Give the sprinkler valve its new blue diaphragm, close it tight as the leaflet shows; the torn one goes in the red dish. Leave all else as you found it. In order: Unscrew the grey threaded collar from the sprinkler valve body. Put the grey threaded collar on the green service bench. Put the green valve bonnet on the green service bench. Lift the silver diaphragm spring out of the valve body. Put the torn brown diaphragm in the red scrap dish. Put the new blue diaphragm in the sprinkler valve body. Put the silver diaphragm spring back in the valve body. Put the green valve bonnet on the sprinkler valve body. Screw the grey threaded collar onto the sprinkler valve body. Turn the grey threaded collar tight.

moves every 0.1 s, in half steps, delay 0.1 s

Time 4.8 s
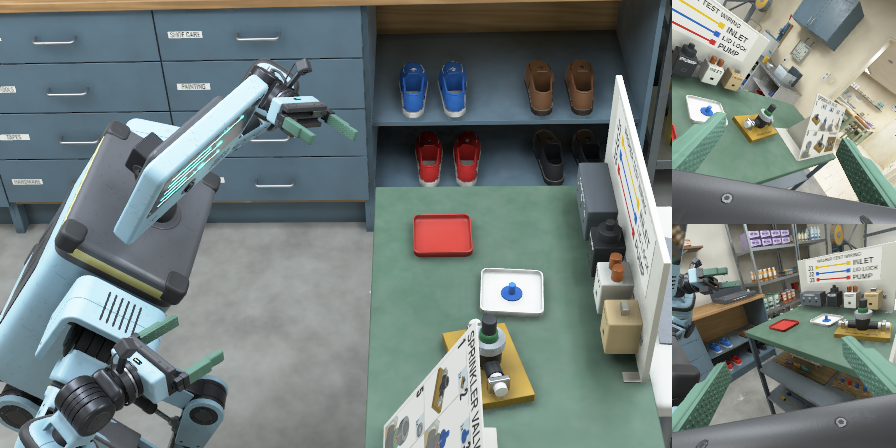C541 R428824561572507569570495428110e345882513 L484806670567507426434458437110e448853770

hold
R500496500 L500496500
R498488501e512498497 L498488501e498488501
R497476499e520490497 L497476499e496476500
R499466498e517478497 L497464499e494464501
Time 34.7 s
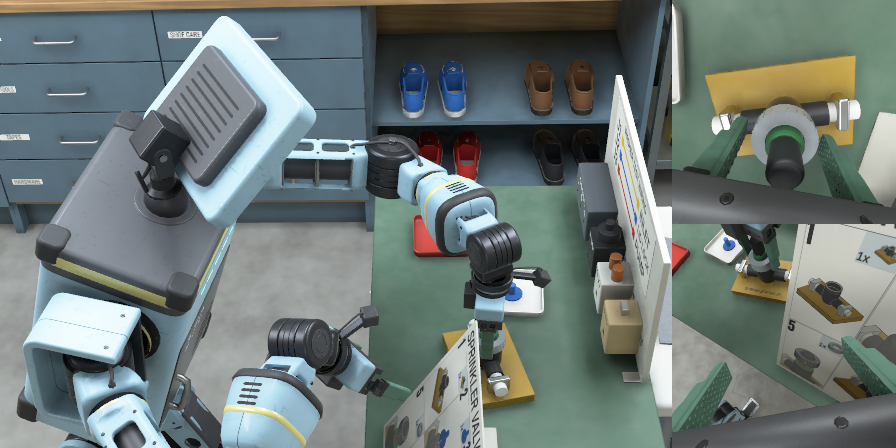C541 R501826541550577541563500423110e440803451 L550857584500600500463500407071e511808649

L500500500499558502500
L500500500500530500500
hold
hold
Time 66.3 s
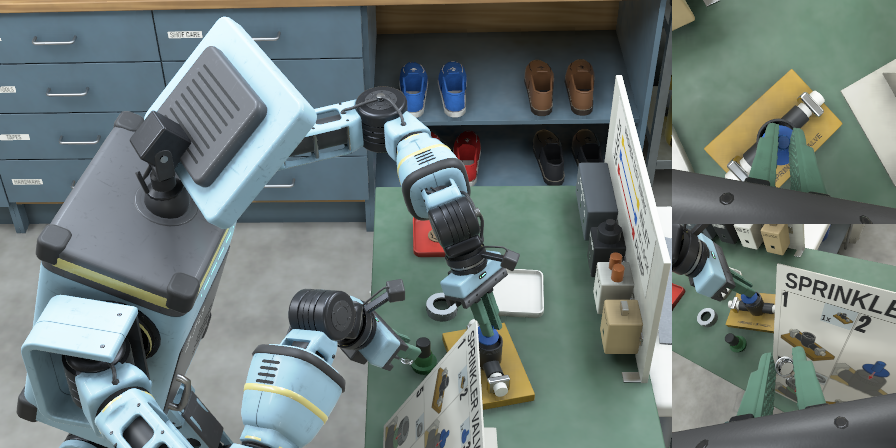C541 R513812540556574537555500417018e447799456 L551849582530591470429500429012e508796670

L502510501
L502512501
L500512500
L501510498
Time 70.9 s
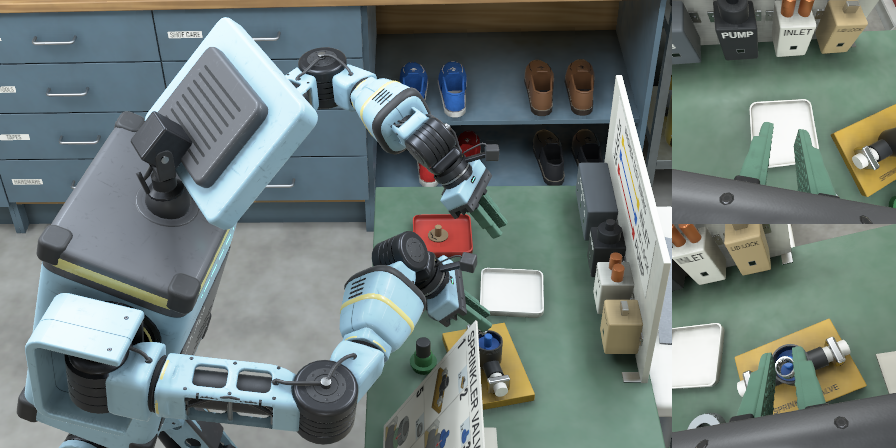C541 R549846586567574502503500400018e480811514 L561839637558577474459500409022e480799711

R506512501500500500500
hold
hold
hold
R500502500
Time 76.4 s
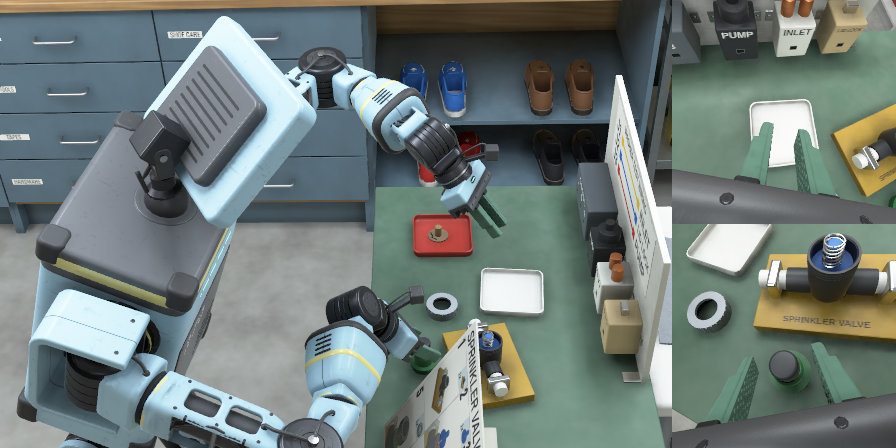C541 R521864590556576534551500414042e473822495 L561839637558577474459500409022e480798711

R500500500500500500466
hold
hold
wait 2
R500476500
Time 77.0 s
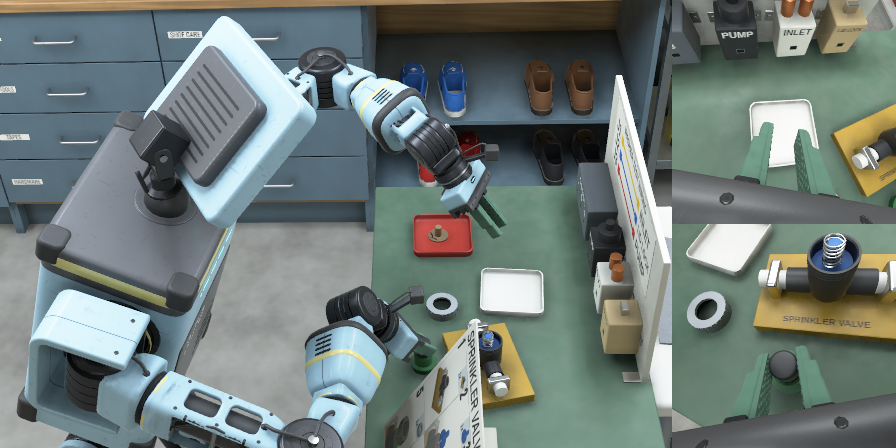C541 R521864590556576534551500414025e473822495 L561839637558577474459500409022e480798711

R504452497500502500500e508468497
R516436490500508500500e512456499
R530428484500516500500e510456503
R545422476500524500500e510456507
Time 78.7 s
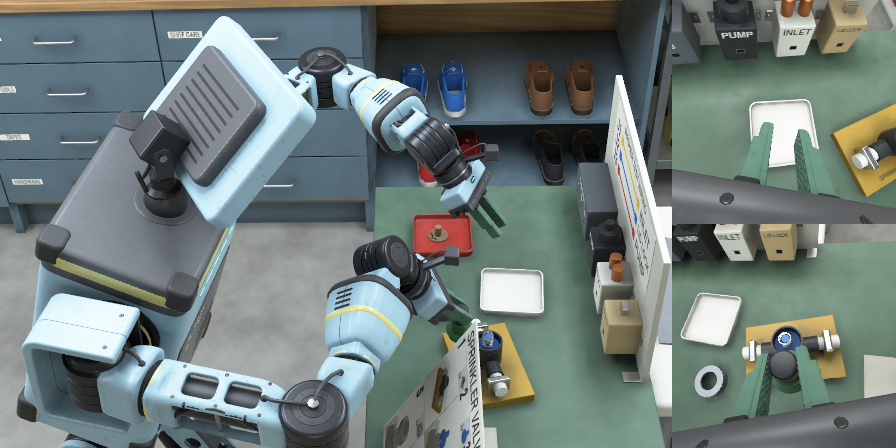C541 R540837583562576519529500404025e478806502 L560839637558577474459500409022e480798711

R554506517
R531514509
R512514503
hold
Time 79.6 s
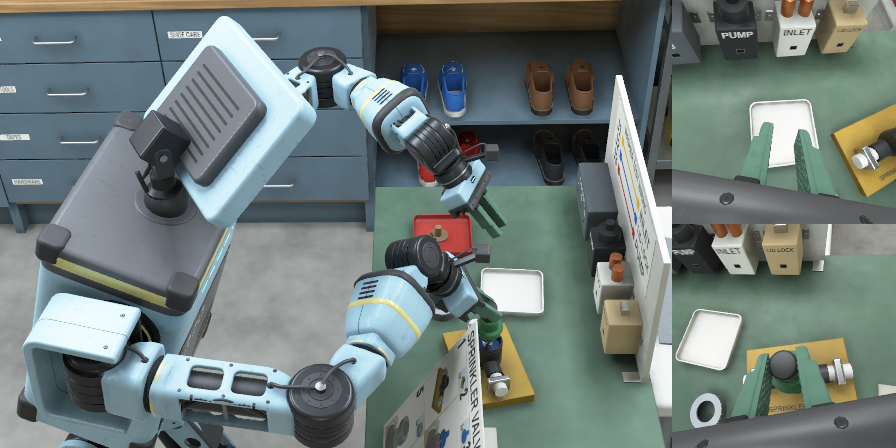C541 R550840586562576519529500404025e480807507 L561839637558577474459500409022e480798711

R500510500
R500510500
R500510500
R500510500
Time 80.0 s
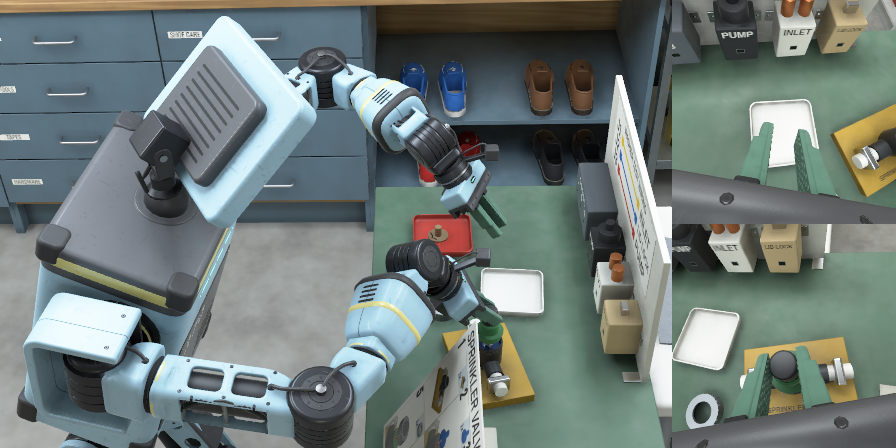C541 R550842586562576519529500404025e479808507 L561839637558577474459500409022e480798711

R500510500
R500510500
R500510500
R500514500
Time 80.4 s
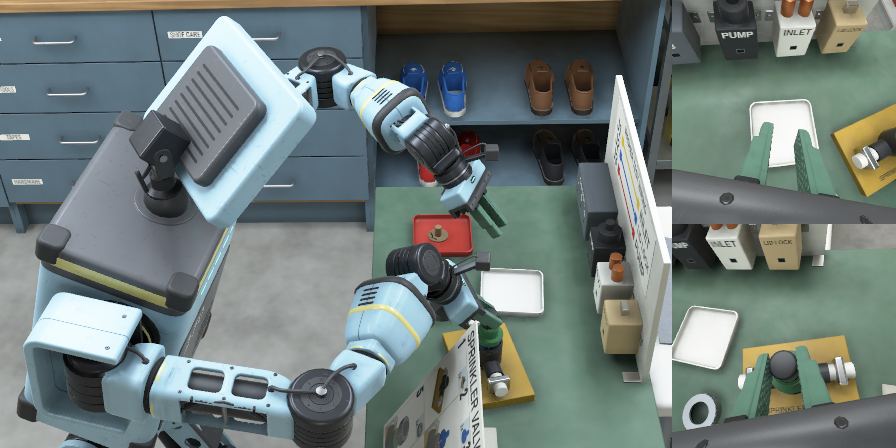C541 R550844586563576519529500404025e479809507 L560839637558577474459500409022e480798711

R500518500
R500500500
hold
hold
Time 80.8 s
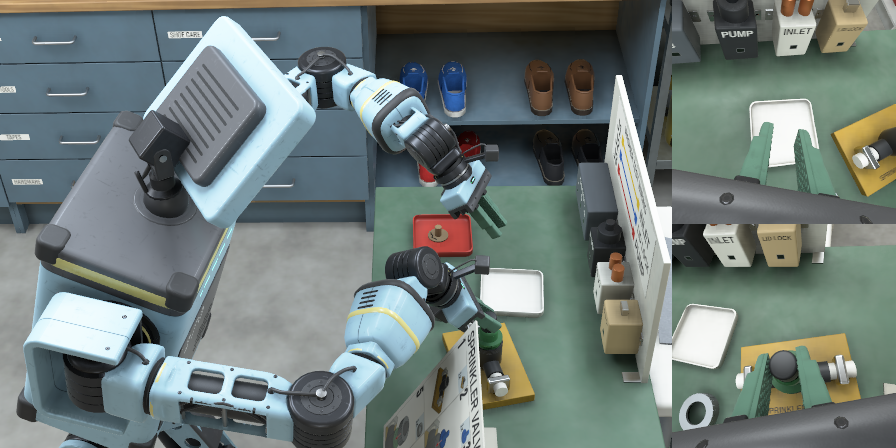C541 R550844586562576519529500404025e479809507 L561840637558577474459500409022e480798711

hold
hold
hold
R500502500
R500504500
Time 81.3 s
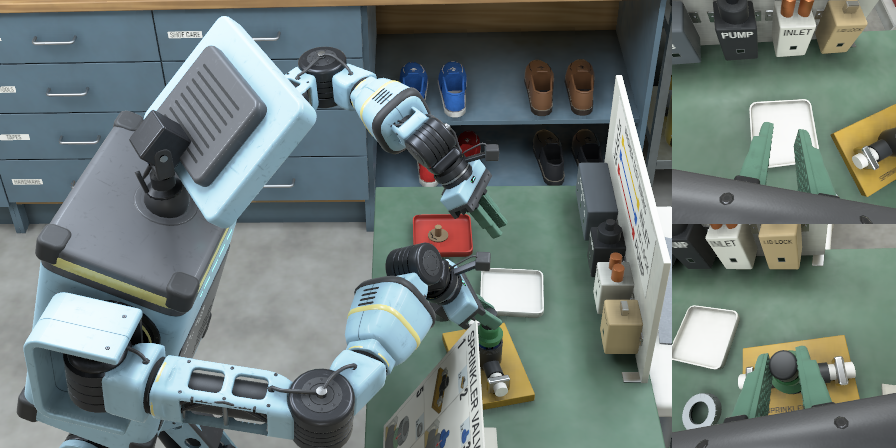C541 R550844586562576519529500404025e479809507 L561839637558577474459500409022e480798711

R500506500
R500506500
R500508500
R500508500
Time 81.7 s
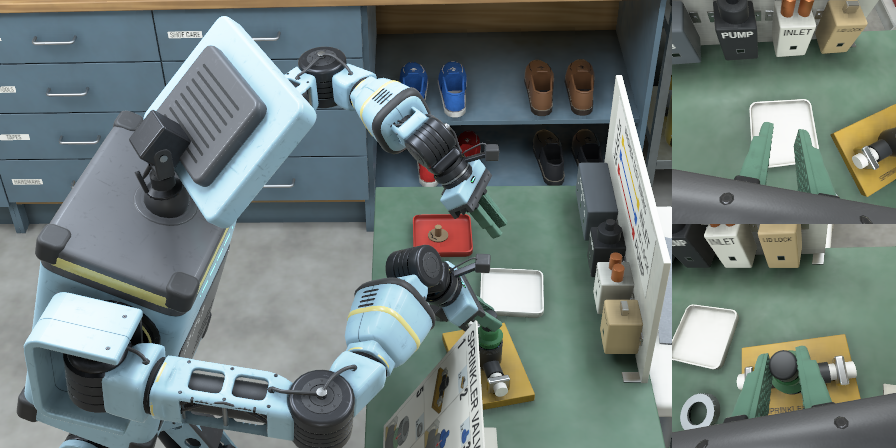C541 R550845586562576519529500404025e479810507 L561839637558577474459500409022e480798711

R500506500
R498506499
R498508499
R500508500
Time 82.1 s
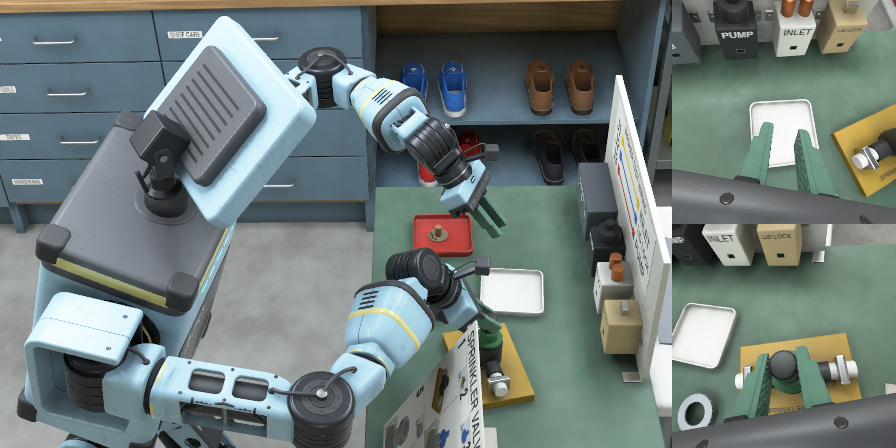C541 R550847586562576519529500404025e479811507 L561839637558577474459500409022e480798711

R500506500
R500506500
R500508500
hold
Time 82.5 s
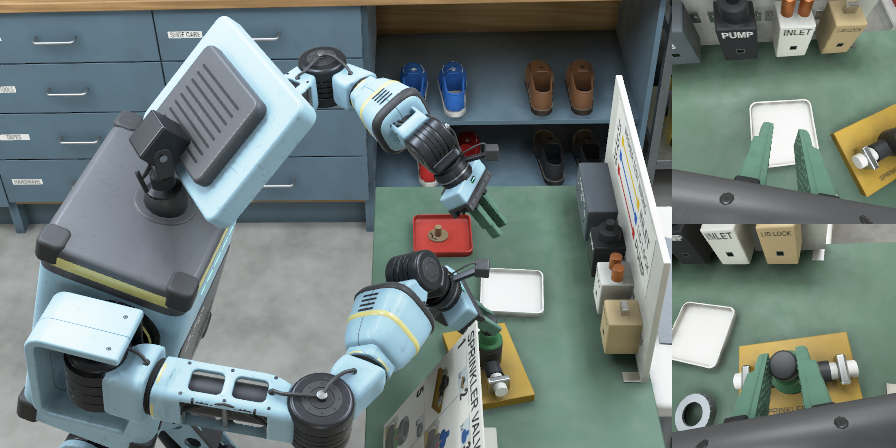C541 R550848586563576519529500404025e479811507 L560839637558577474459500409022e480798711

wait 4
R498506499
R500506500
R501506503
hold
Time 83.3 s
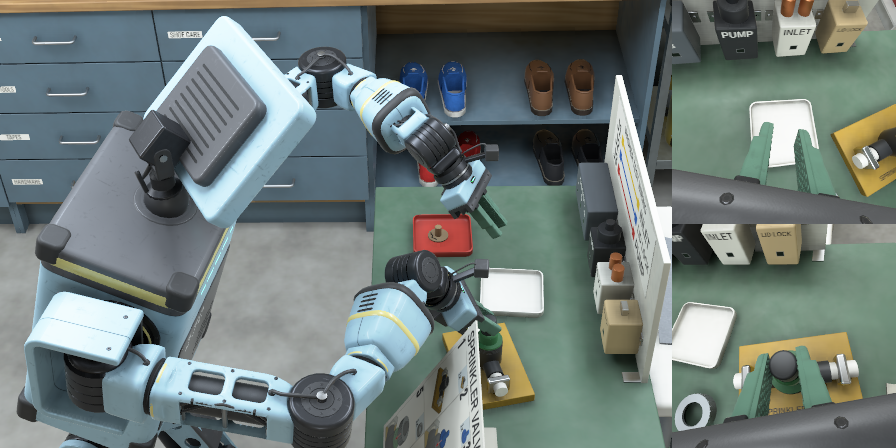C541 R550848586563576519529500404025e479811507 L560839637558577474459500409022e480798711

R502506501
hold
R504506500
R504506497
R502506496
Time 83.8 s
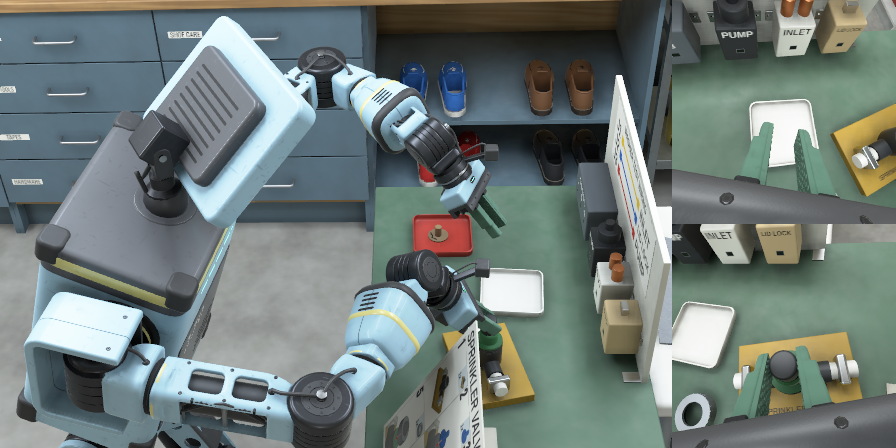C541 R550848586562576519529500404025e479811507 L560839637558577474459500409022e480798711

hold
R500506496
R497506496
hold
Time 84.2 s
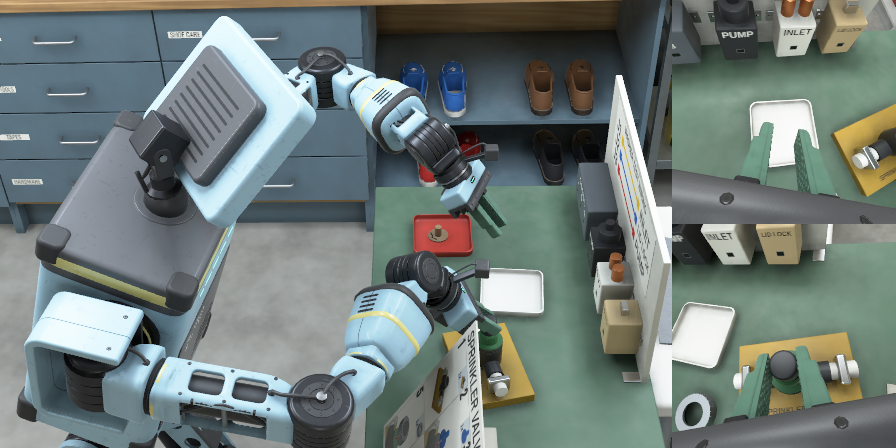C541 R550848586563575520529501404025e479812507 L560839637558577474459500409022e480798711

R497508496
R496508498
R495508502
R496508503
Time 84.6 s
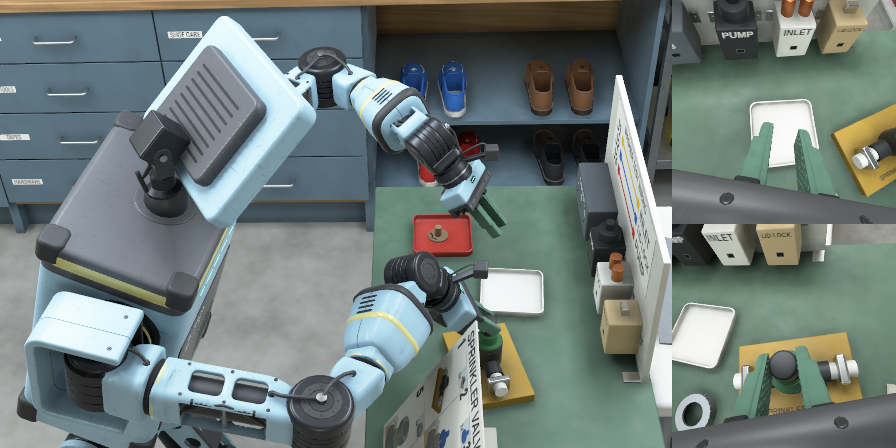C541 R550848586563575519529500404025e479812507 L561839637558577474459500409022e480798711

R498508504
R497508505
R497506505
R499506506
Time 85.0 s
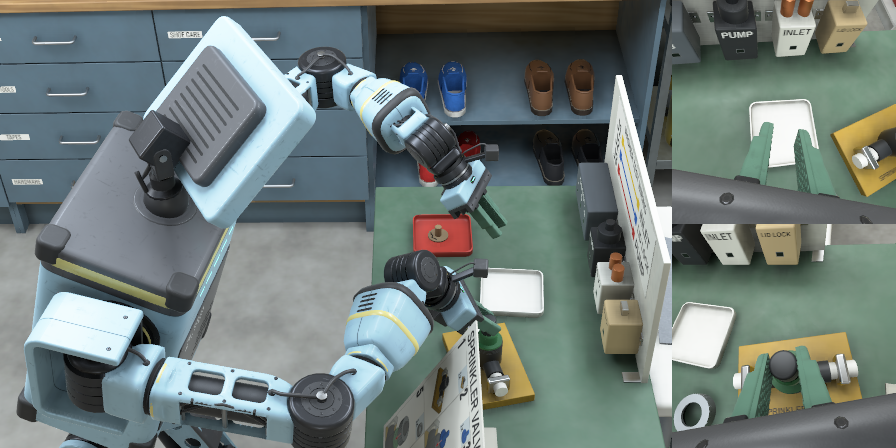C541 R550848586563575518529499404025e479812507 L560839637558577474459500409022e480798711

R501506507
R503506508
hold
R505506504
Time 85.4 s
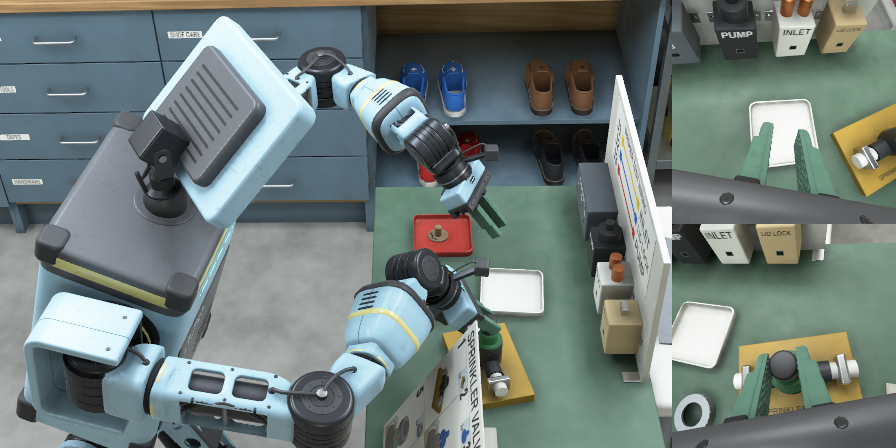C541 R550848587562576518529499404025e479811508 L560839637558577474459500409022e480798711

hold
R505506503
R506506501
R507506499
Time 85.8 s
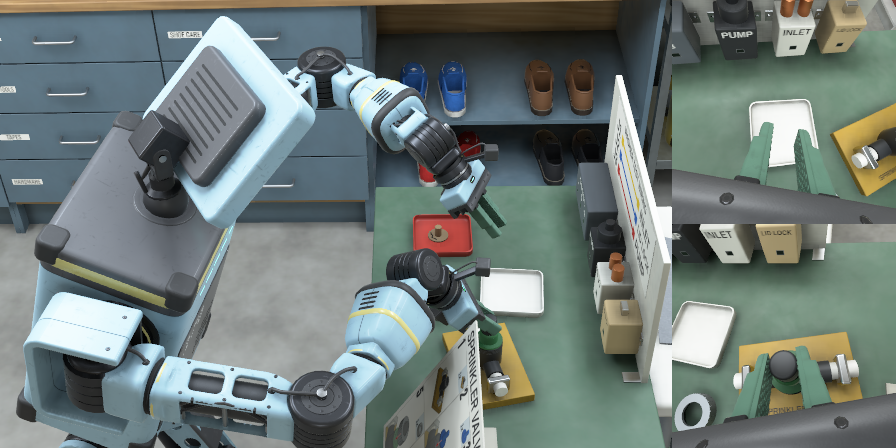C541 R550848587562576519529500404025e479811508 L560839637558577474459500409022e480798711

R508506497
R506506496
R505506494
R504506493
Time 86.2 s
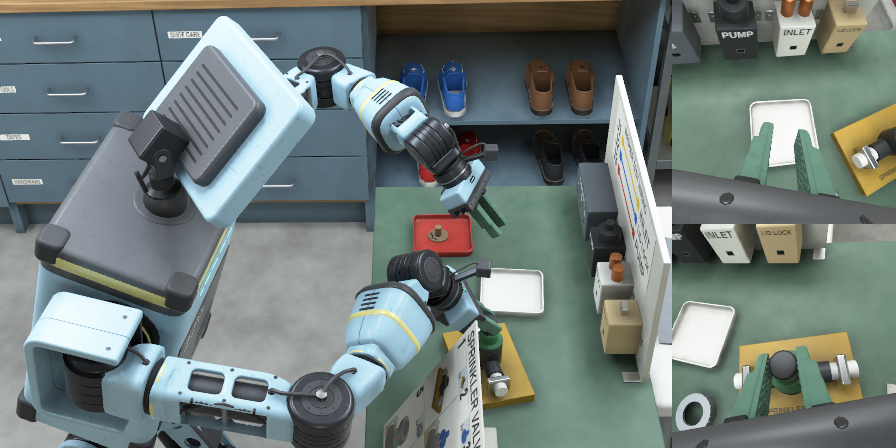C541 R550848586562576520529501404025e479812507 L560839637558577474459500409022e480798711

R504508491
R502508492
R500508491
R497508492
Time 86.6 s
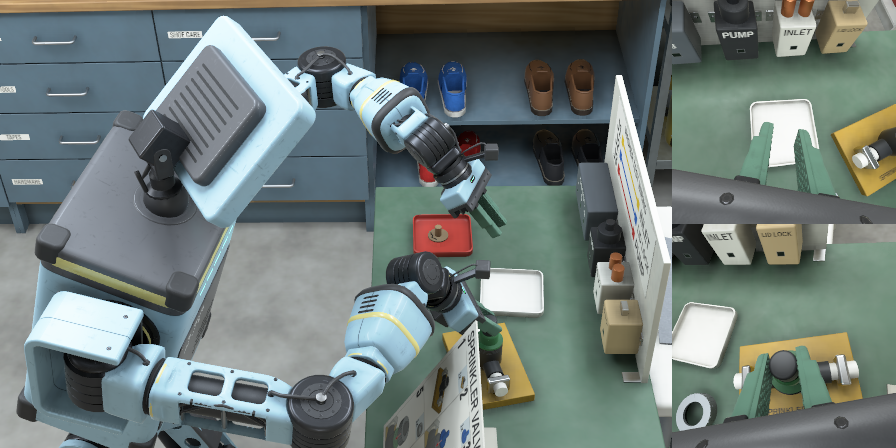C541 R550848586563575520529501404025e479812506 L560839637558577474459500409022e480798711

hold
R496508494
R495508496
R495508497
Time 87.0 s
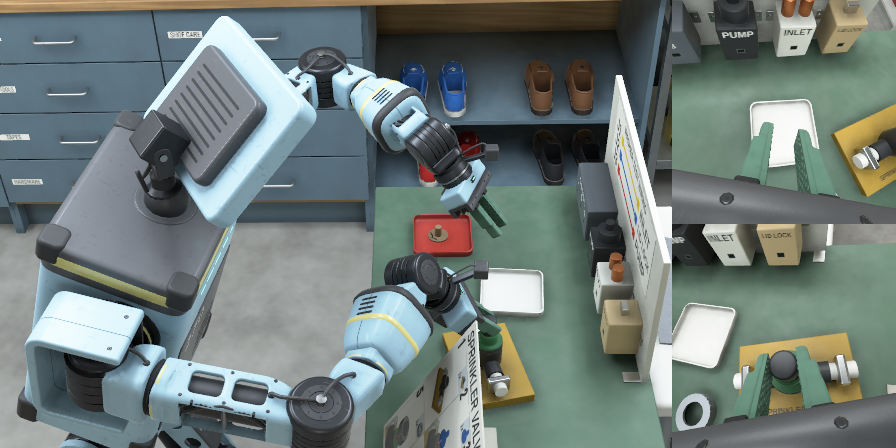C541 R550848586563575520529501404025e479812506 L561839637558577474459500409022e480798711

R493508496
R494508499
R495508502
R494508504
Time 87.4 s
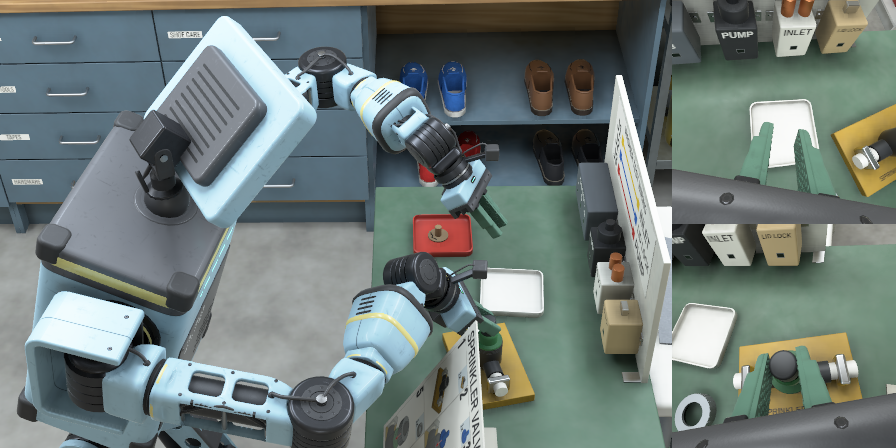C541 R550848586564575519529500404025e479812506 L561839637558577474459500409022e480798711

R493508505
R496508507
hold
R498506508
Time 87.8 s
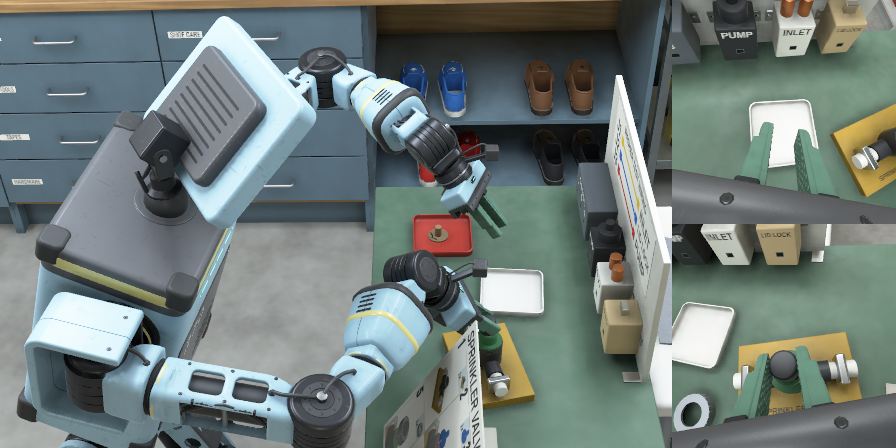C541 R550848586563575518529499404025e479812507 L560839637558577474459500409022e480798711

R500506509
R502506510
R503506508
R505506507
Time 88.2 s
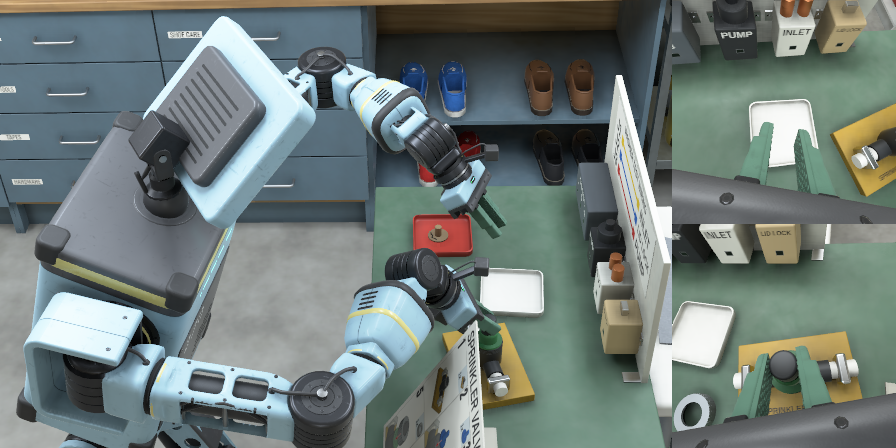C541 R550848587562576518528499404025e479811508 L560839637558577474459500409022e480798711

hold
R506506505
R507506504
R508506502
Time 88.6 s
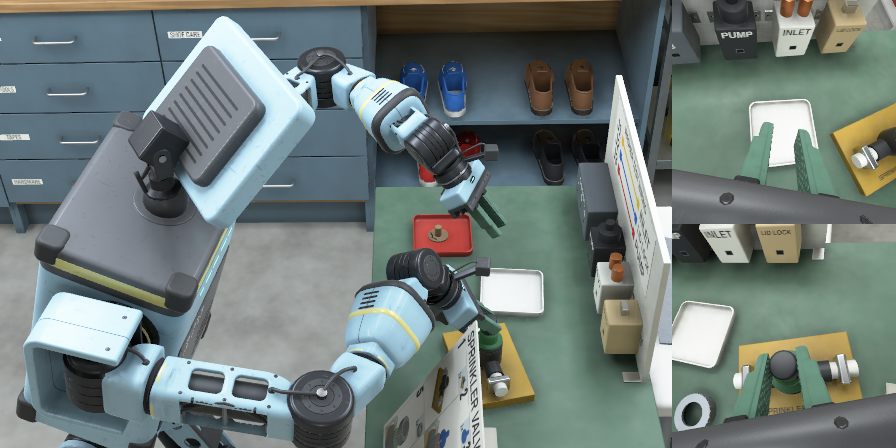C541 R550848587562576518529500404025e479811508 L560839637558577474459500409022e480798711

hold
R507506499
R506506496
hold
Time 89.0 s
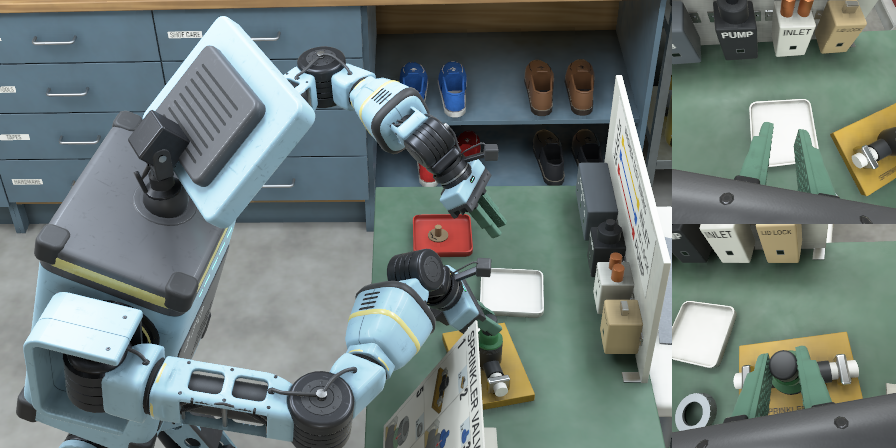C541 R550848587562576519529500404025e479812508 L560839637558577474459500409022e480798711

R504506495
R503506495
hold
R500508496
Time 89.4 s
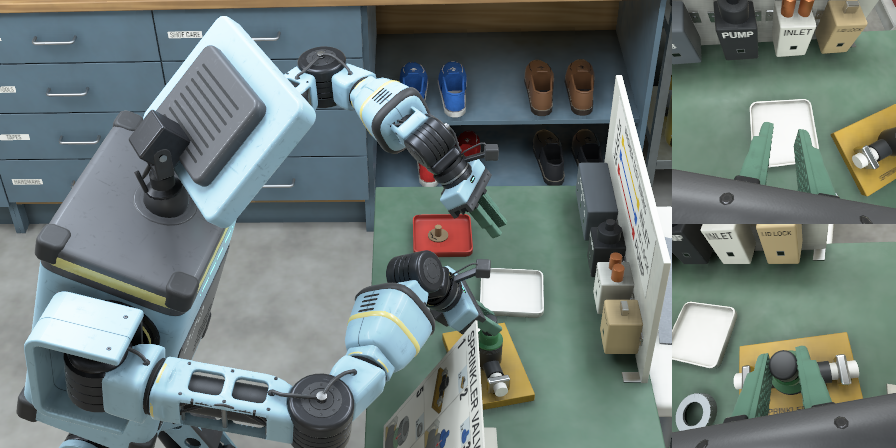C541 R550848586562576520529501404025e479812507 L560839637558577474459500409022e480798711

hold
R501508498
R501508498497502501500
R500508496499504502500
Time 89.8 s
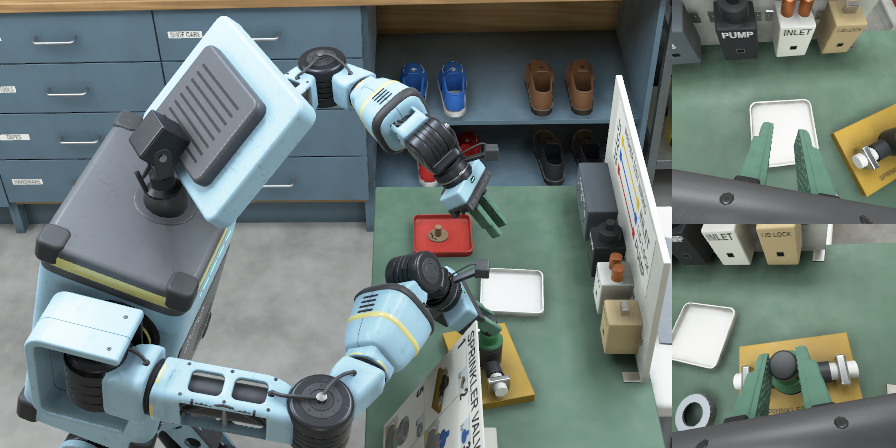C541 R550848586563575519529500404025e479812507 L560839637558577474459500409022e480798711

R499506497499504502500
R500508500499500502500
R500508500499494502500
R498506499
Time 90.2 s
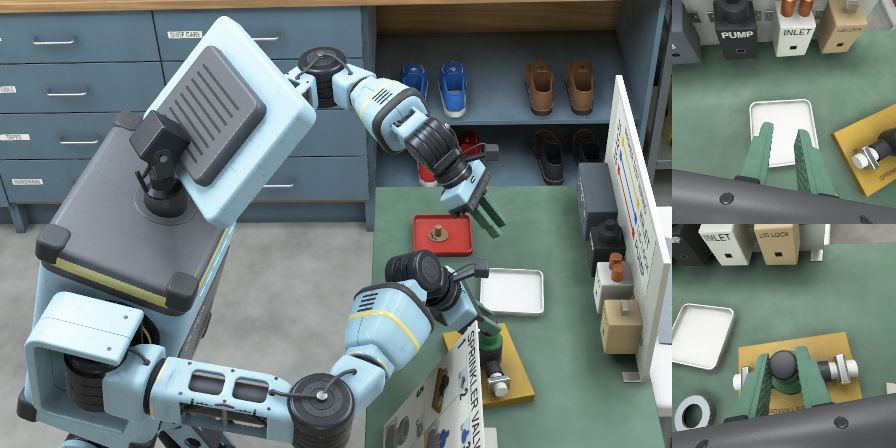C541 R550848586563575519529500404025e479812507 L560839637558577474459500409022e480798711

R500506500499500502500
R500508500499506502500
R501506498
hold
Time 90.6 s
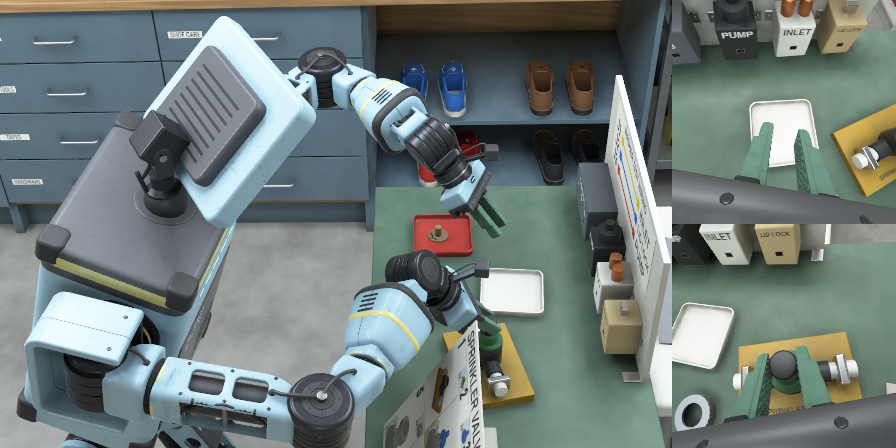C541 R550848586563576518528500404025e479812508 L560839637558577474459500409022e480798711

R500508500499496502500
R497508501500494500500
R498506499500498500500
R501506498499504502500
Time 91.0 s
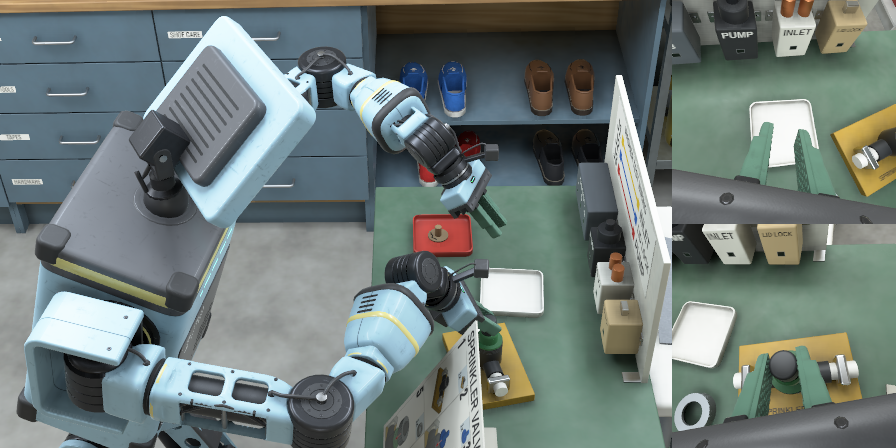C541 R550848586563575520530500405025e479812507 L560839637558577474459500409022e480798711

R501508498499506502500
R498508499
R497506501499496502500
R499508502501494503500
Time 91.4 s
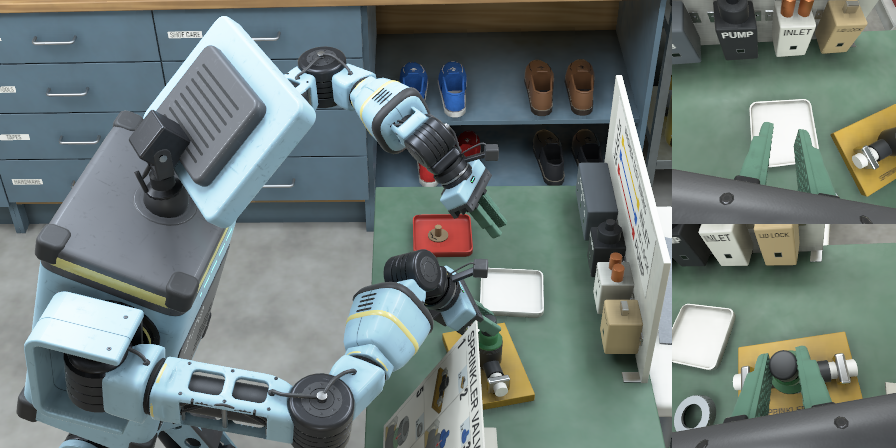C541 R550848586563575519529500404025e479812507 L560839637558577474459500409022e480798711

hold
R500506500499502502500
R501506503499506502500
hold
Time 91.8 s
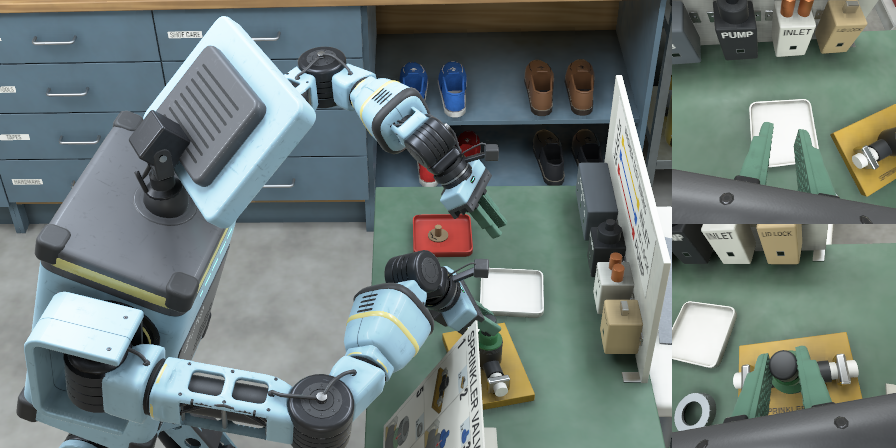C541 R550848586563576518528500404025e479812508 L560839637558577474459500409022e480798711

R502508501502498501500
R503506504502494501500
hold
R503506499500500500500
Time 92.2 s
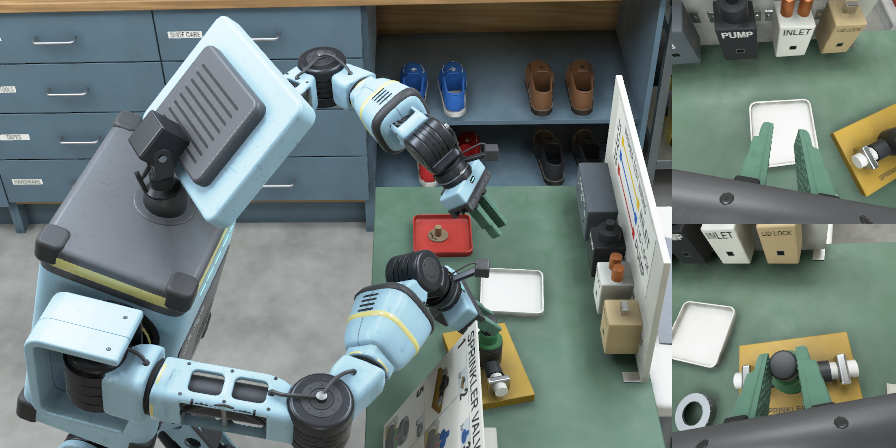C541 R550848587562576519530500404025e479812508 L560839637558577474459500409022e480798711

R503506499500506500500
R505506498
R504506497500500500500
R500506496500494500500
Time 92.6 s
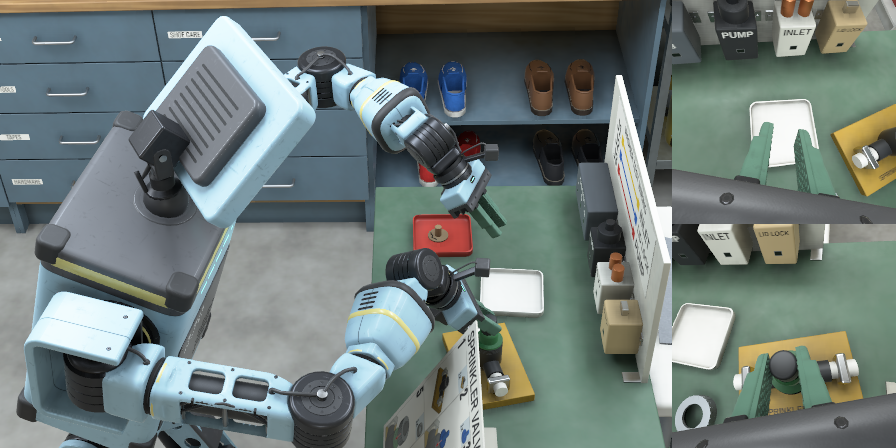C541 R550848586562576518528500404025e479812508 L560839637558577474459500409022e480798711

R500508496500494500500
R500508496500500500500
R500506496497506501500
R499508497497508501500
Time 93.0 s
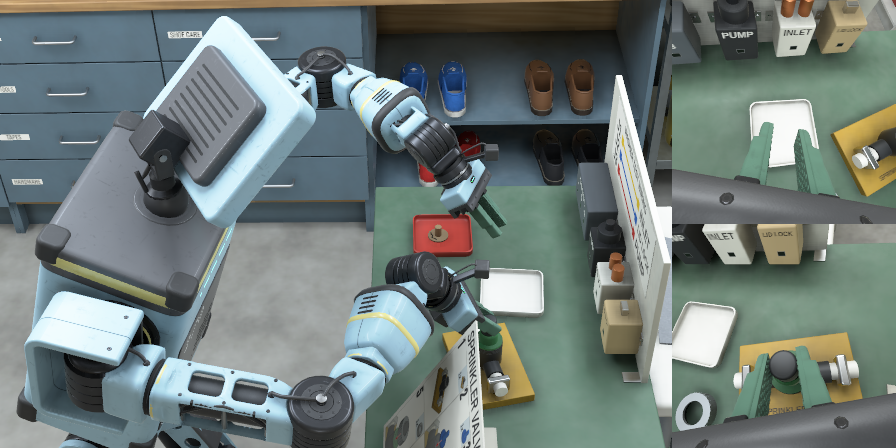C541 R550848586563575519529500404025e479812507 L560839637558577474459500409022e480798711

R496508498499502502500
R498508499499494502500
R497508501499492502500
R498506504499498502500
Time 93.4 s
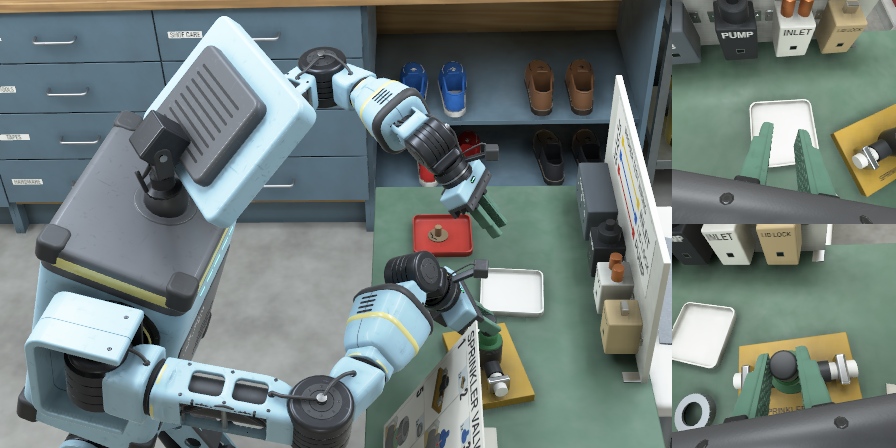C541 R550848586563575520530500405025e479812507 L560839637558577474459500409022e480798711

R499508502499506502500
R501508503501508503500
R503506504501504503500
R502506505501496503500
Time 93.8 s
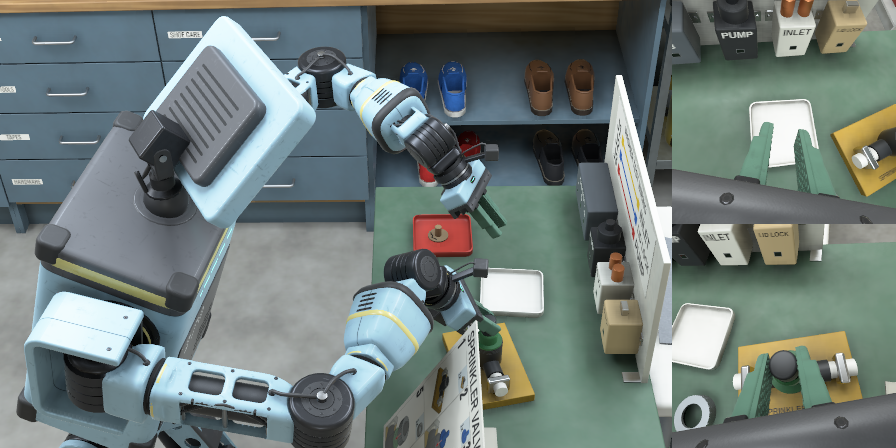C541 R550848586563576517527500404025e479812508 L560839637558577474459500409022e480798711

R504506506502492501500
hold
R504506502500502500500
R504506500500506500500
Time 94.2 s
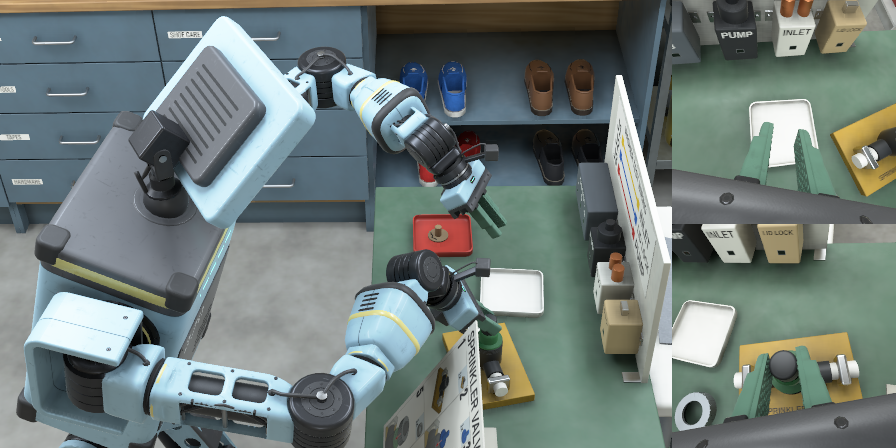C541 R550848587562576519529500404025e479812508 L560839637558577474459500409022e480798711

hold
R505506498501500498500
R504506497501494498500
R504506495
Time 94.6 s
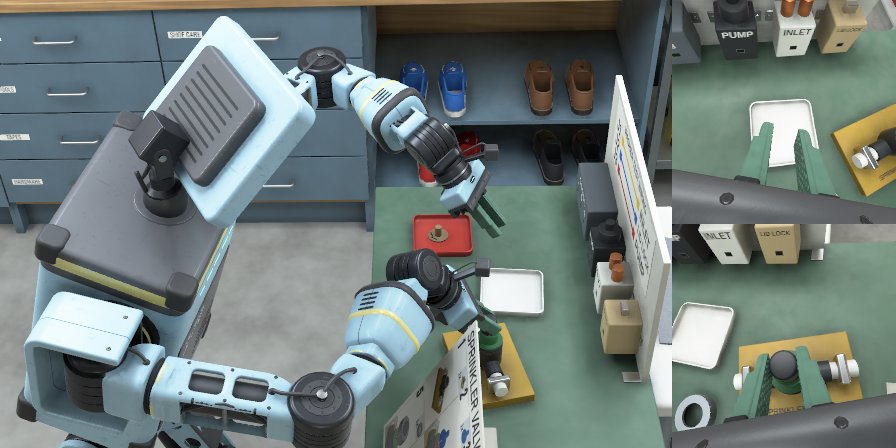C541 R550848587562576519530500404025e479812508 L560839637558577474459500409022e480798711

R505506494500500500500
R504506493500506500500
R502508492498508499500
R499508493498502499500
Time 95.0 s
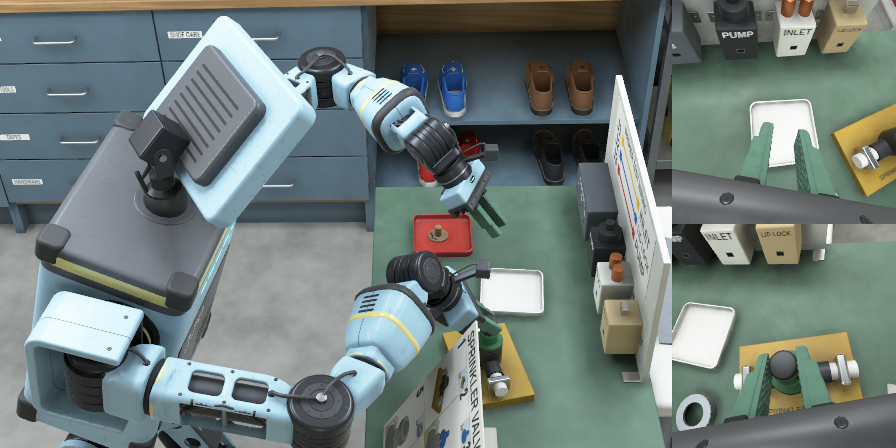C541 R550848586563575519528501404025e479812507 L560839637558577474459500409022e480798711

R499508493497496501500
R499508493497494501500
R498508495497500501500
R498508495496506503500
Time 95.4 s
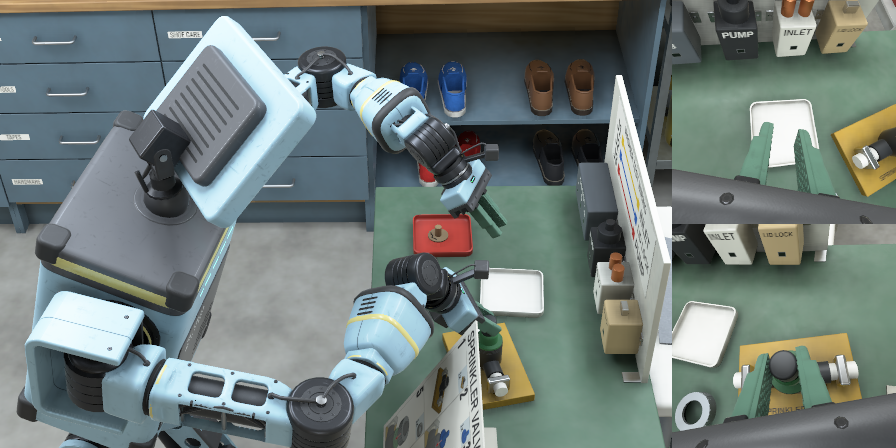C541 R550848586563575521530501405025e479813506 L560839637558577474459500409022e480798711

R498508495498508504500
R495508496
R495508497
R496508500498500504500
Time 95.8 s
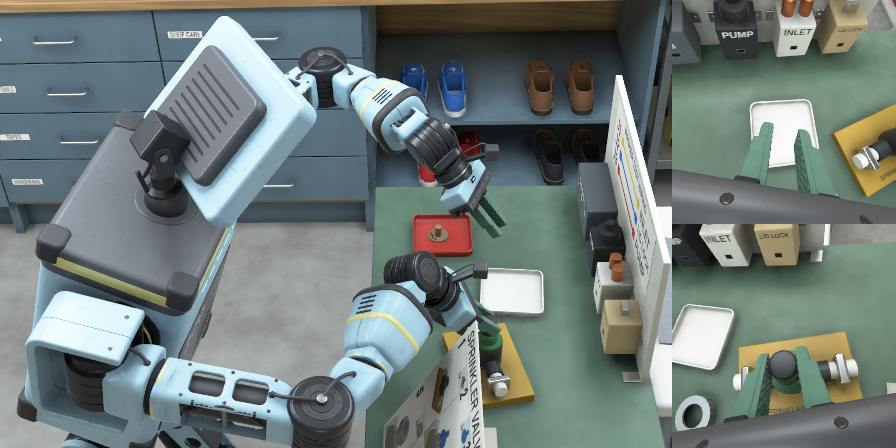C541 R550848586564575519527501404025e479813507 L561839637558577474459500409022e480798711

R495508502498496504500
R494508504498494504500
R496508505
R497508505498504504500
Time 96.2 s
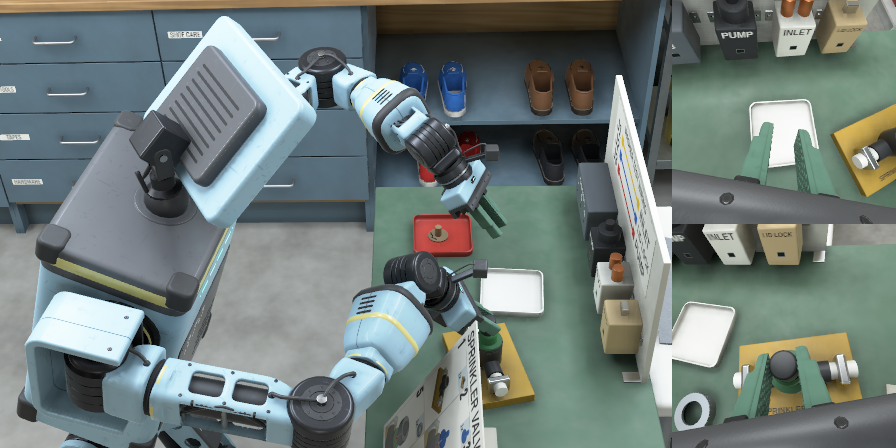C541 R550848586563575520530500405025e479812507 L561839637558577474459500409022e480798711

R498506504501508503500
R499506506501504503500
R498508508501496503500
R500506509502492501500
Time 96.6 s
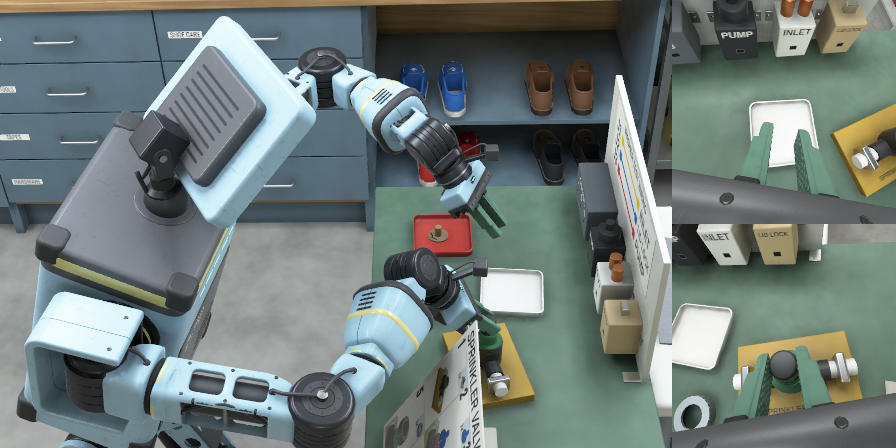C541 R550848587563576517528499404025e479812508 L560839637558577474459500409022e480798711

R503506508
R504506506502502501500
R505506504502506501500
R505506504
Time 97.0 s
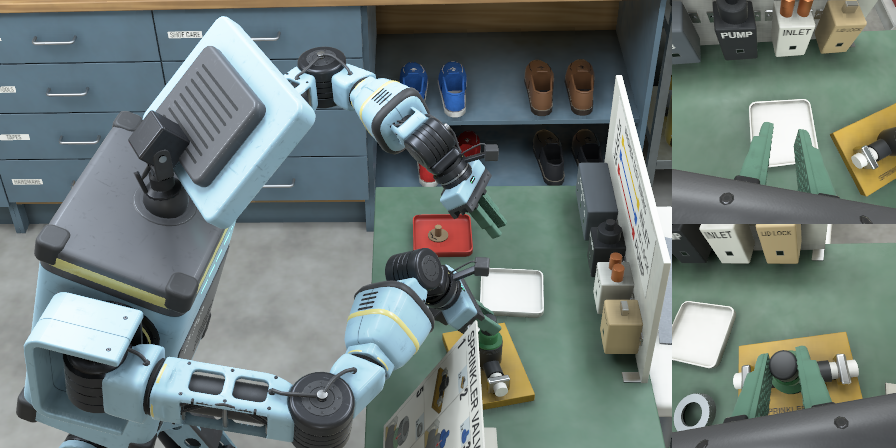C541 R550848587563576517528499404025e479812509 L560839637558577474459500409022e480798711

R506506505503498499500
R507506504503492499500
R508506502
R506506501501502498500
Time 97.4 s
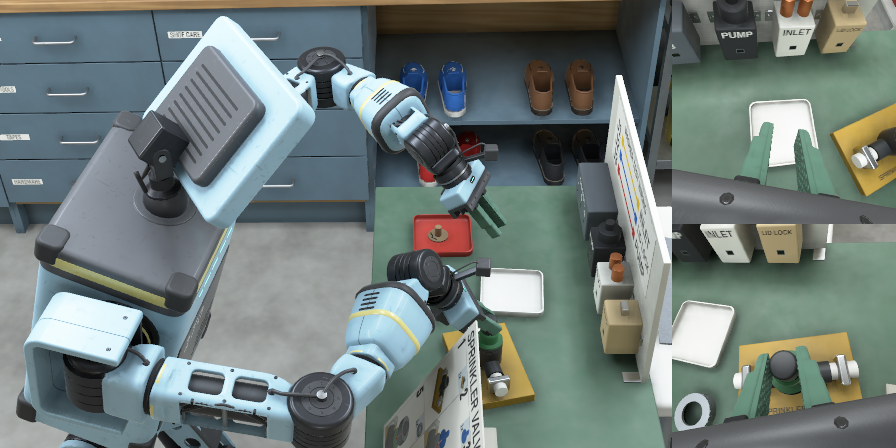C541 R550848587562576519530500405025e479812508 L560839637558577474459500409022e480798711

R507506499501508498500
R508506497
R507506495501500498500
R507506495501494498500
